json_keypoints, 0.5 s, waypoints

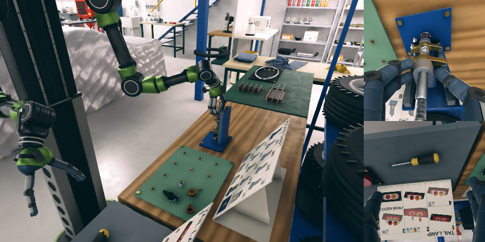R 335 -290 1079, 57 0 -82, 0 100 0, 126, tips 0 -75 146, 12 74 147, -12 74 147. L 529 459 1062, 22 -7 -97, 25 97 -1, 32, tips 0 25 145, 12 -24 147, -12 -25 147. Base. Camera 875 -511 1581, -44 75 -49, 86 51 1
{"right": {"points": [266.3, -290.0, 1177.4, 335.2, -362.6, 1078.8, 334.8, -216.5, 1079.3], "thumb": [0.0, -74.9, 145.6], "index": [11.5, 73.7, 146.7], "middle": [-11.5, 73.7, 146.7]}, "left": {"points": [501.9, 467.6, 1178.3, 535.1, 484.1, 1061.3, 522.4, 434.0, 1062.1], "thumb": [0.0, 24.5, 145.0], "index": [11.5, -23.9, 146.7], "middle": [-11.5, -24.6, 146.9]}, "base": [0.0, 0.0, 0.000]}

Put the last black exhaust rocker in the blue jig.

{"right": {"points": [266.3, -290.0, 1177.4, 335.3, -362.5, 1078.8, 334.9, -216.4, 1079.4], "thumb": [0.0, -74.8, 145.6], "index": [11.5, 73.6, 146.8], "middle": [-11.5, 73.6, 146.8]}, "left": {"points": [468.9, 461.9, 1202.0, 501.1, 480.3, 1084.6, 488.1, 427.1, 1085.5], "thumb": [0.0, 26.6, 146.0], "index": [11.5, -25.1, 146.7], "middle": [-11.5, -25.6, 146.9]}, "base": [0.0, -0.1, 0.000]}
